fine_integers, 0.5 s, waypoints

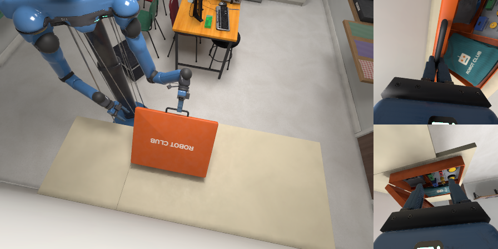R 321 14 186, 35 51 -79, -82 57 0, 62. L 501 368 381, 68 -39 -62, -54 31 -78, 12. Base. Camera 1042 169 1377, -39 19 -90, 33 94 5
32081,1421,18599,-11707,22329,4061,6228,50094,36791,38115,-12449,21616,-10461,1181,0,0,0

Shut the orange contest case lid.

32035,1376,18589,-11703,22322,4058,6228,44908,39693,31143,-12639,21893,-10160,892,-14,0,-2
